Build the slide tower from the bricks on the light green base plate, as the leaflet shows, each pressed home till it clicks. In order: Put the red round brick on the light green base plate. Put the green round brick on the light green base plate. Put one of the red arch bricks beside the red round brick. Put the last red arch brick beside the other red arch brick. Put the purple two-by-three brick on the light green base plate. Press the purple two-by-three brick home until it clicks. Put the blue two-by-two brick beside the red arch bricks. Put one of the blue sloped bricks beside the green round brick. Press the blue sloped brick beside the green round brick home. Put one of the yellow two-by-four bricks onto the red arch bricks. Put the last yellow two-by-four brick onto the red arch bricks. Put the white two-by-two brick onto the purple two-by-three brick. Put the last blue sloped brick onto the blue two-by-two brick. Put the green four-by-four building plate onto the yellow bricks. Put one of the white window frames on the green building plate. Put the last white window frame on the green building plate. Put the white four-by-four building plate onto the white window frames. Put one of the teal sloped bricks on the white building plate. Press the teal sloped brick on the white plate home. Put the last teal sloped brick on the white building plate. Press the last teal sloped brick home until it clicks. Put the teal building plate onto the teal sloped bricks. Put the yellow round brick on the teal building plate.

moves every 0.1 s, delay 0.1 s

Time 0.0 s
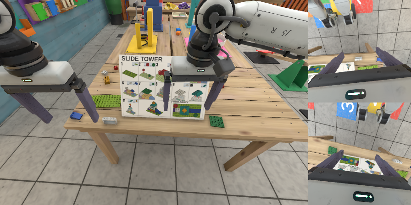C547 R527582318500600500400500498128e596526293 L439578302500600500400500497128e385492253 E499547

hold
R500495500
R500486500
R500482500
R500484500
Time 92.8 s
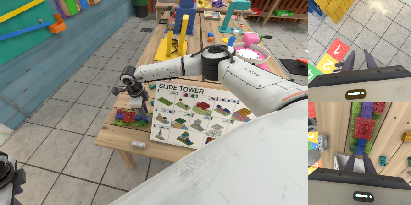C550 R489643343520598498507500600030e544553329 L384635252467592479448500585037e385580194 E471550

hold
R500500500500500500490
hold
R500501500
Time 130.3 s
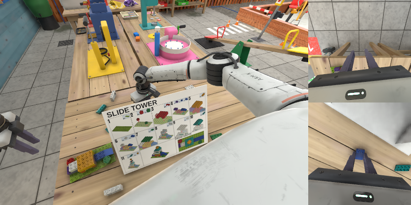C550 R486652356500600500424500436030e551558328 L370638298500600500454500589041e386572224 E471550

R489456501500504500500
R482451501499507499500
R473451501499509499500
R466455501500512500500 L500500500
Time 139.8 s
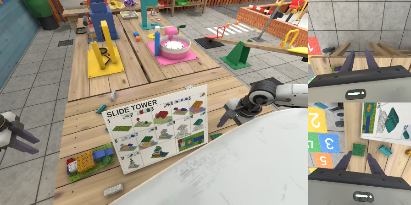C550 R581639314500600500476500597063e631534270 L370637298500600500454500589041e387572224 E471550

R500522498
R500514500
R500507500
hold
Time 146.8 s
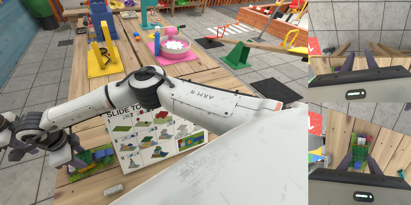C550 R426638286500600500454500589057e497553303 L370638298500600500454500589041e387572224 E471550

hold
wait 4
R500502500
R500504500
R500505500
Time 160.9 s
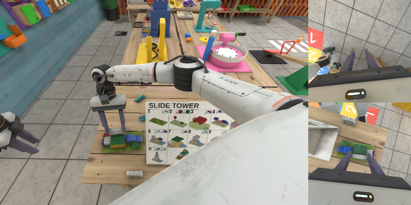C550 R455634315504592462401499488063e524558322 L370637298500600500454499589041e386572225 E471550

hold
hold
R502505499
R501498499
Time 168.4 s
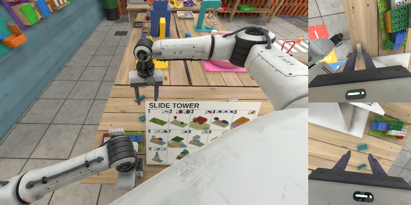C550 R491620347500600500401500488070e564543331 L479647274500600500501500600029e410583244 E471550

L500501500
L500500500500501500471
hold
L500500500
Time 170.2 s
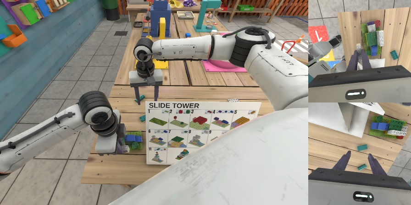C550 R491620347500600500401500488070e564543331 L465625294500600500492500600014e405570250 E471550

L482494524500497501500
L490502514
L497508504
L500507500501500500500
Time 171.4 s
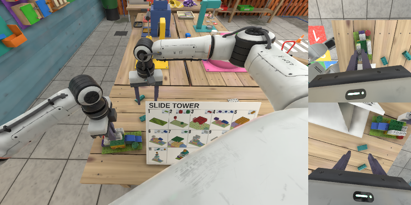C550 R491620347500600500401500488070e564543331 L457624304500600500488500599014e404567251 E471550

L499510499
L500516500
L500520500
L500520500
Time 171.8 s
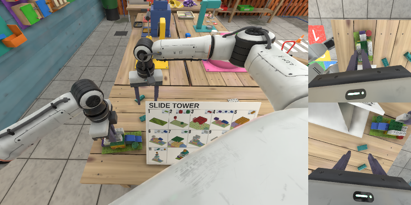C550 R491620347500600500401500488070e564543331 L457628303500600500487500599014e404569250 E471550

L500514500
L500507500
L500504500
L500505500
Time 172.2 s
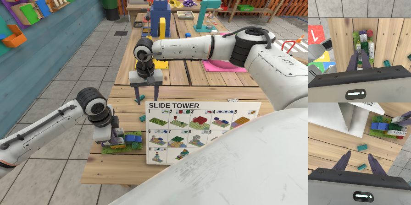C550 R491620347500600500401500488070e564543331 L457634303500600500487500599014e405571249 E471550

L499509499
L499515498
L499514497
hold
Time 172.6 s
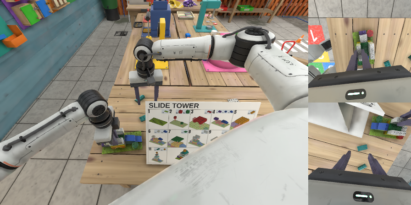C550 R491620347499600500401499488070e564543331 L457636304500600501487499599015e405572249 E471550

hold
L499506498
L499502499499500500510
L499501499499500500507
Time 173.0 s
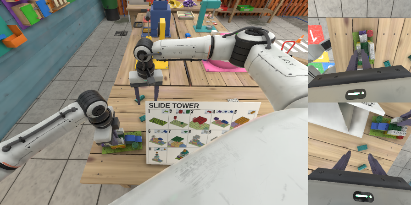C550 R491620347500600500401500488070e564543331 L457636304500600501487499599015e405572249 E471550

hold
hold
hold
hold
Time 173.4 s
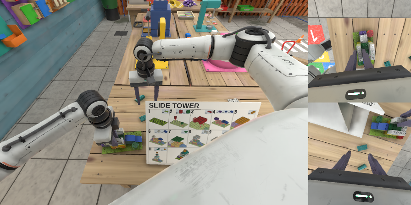C550 R491620347500600500401500488070e564543331 L457636303500600501487499599022e405572249 E471550

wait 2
R514504503500510500493 L501488500
R530508506500520500500 L498477499
R544508509500528500500 L486478489
R552507510500534500500 L470485476499500500518
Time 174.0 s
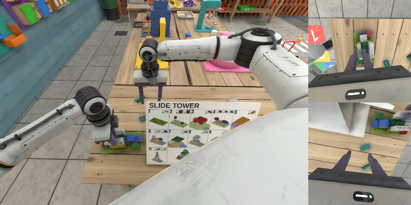C550 R498622348500600500400500503063e570544330 L456631303500600501487499599022e404570249 E471550

R556507510500537500500 L461493468
R557507511500537500500 L458500466
R557507512500537500500 L457505465e467494455
R557506512500538500500 L457507466
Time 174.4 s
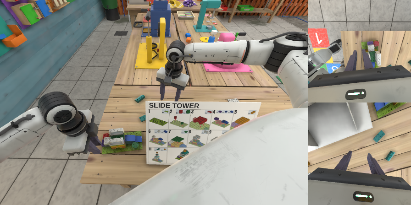C550 R522625353499600500416499554063e589544323 L441627291500600500487500599022e391568235 E471550

R557506511500538500500 L461510469
R557507511499537500500 L465512472
R557507511499537499500 L473514478
R556507511500537499500 L481515485
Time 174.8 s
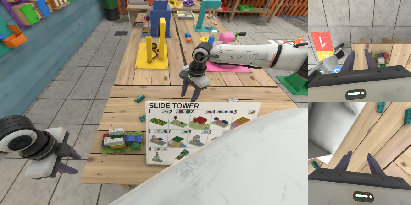C550 R547628358499600500459499591063e605543313 L423631277500600500487500599040e380566215 E471550

R556507512500537500500 L490514493
R557508512500537500500 L497511498
R557508511500537500500 L500507500
R557508511500537499500
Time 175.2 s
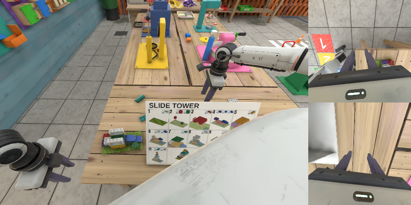C550 R572631363499600500516500599063e613541305 L418637273500600500487500599040e379566209 E471550

R556509511500537499500
R556510511500537500500
R557511511500537500500
R555512511500536499500
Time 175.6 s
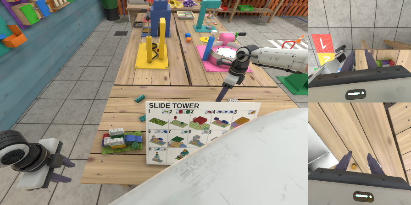C550 R597635368499600500567501574063e616541301 L418638272500600500487500599040e379566209 E471550

R551514510500533499500
R546515509501530499500
R536517508501523499500e488509512
R525518506500516499500e485510513
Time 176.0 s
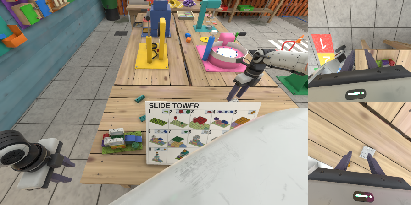C550 R619641373499600500595501531063e614544304 L418638273500600500487500599040e379566209 E471550

R513515504501508499500
R505513501
R501507500500500499500
hold
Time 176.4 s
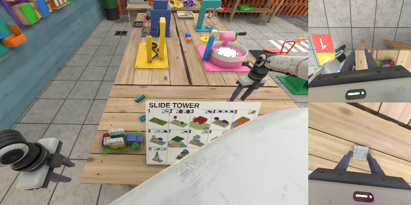C550 R627647374500600500599500516063e609548308 L418637273500600500487500599040e379566209 E471550

R500500500500500500500
hold
hold
hold
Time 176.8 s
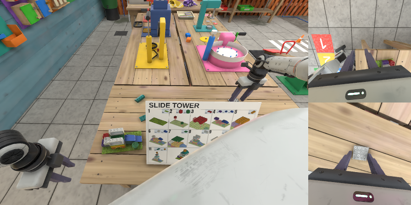C550 R626648374500600500599500516063e608548309 L418637273500600500487500599040e379566209 E471550

R502501500
R503503500
R502508500
R501511500
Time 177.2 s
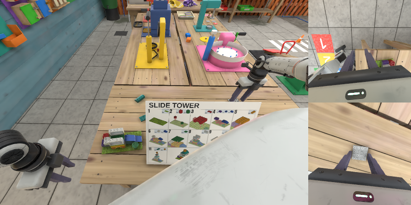C550 R627649374500600500599500516063e608549309 L418637273500600500487500599040e379566209 E471550

R499509500
R500504500
hold
hold
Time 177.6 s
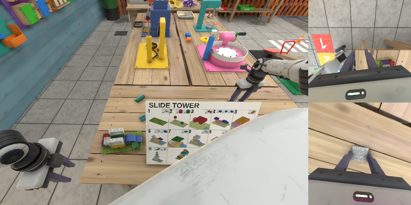C550 R627652374500600500599500516063e606551310 L418637273500600500487500599040e379566209 E471550

R499501500500500500460
R500500500500500500460
R500500500500500500460
hold
R500500500500500500460
R500500500500500500490
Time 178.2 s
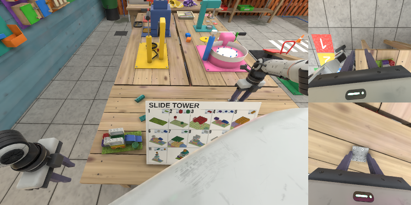C550 R627652374500600500599500516057e606551310 L418637273500600500487500599040e379566209 E471550

R500500500500500500490
R500500500500500500490
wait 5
R488493497
R475487492
R461484488
R449484487
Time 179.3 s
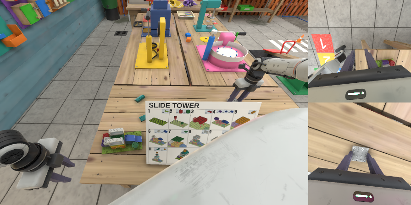C550 R622649373500600500599500516057e610547307 L418637272500600500487500599040e379566209 E471550

R442485489499498501500
R441485490499497501500
R441485491499497501500
R441486492500497500500
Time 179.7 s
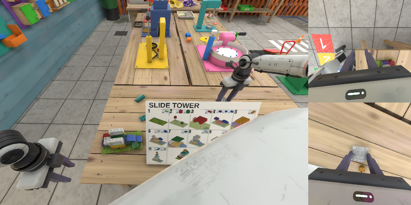C550 R598642368500600501598500519057e615542302 L418637273500600500487500599040e379566209 E471550

R441487493500496500500
R441487494499495501500
R441486495499494501500e484500517
R441486495500493500500e480499520
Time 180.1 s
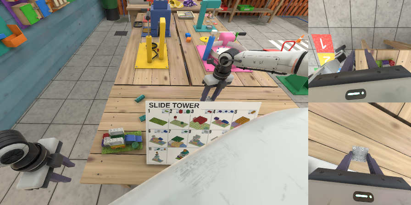C550 R572636364500600500597500525057e612542306 L418637273500600500487500599040e379566209 E471550

R441487495500492500500
R442488495500490500500
R441488495500489501500
R441488494499487501500
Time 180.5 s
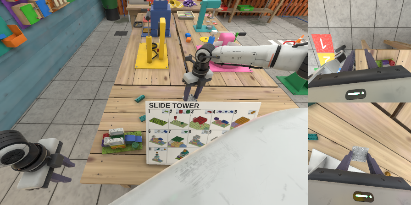C550 R546630362500600501593499537057e601543315 L418638272500600500487500599040e379566209 E471550

R441489492500486501500
R441489491500484500500
R442490490500482500500e459496518
R442490488500481501500e456496516
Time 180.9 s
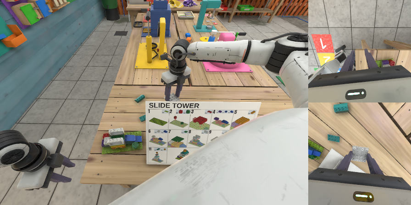C550 R520625359500600500583500556057e585544325 L418638273500600500487500599040e379566209 E471550

R443491484500480501500
R444492481500479500500
R445494477501477500500
R446495473501476501500
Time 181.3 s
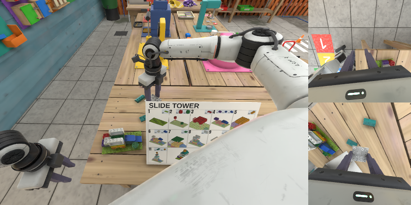C550 R495622352500600500562500578057e566543330 L418638273500600500487500599040e379566209 E471550

R450496468500476501500
R453498463500475501500
R458501458500475500500
R463503454500477500500
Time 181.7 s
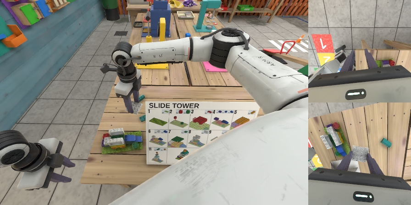C550 R473620338500600500529500596057e547544331 L418638273500600500487500599040e379566209 E471550

R469505453500479501500
R476507454500482501500
R484509461500486500500
R489510469499490500500
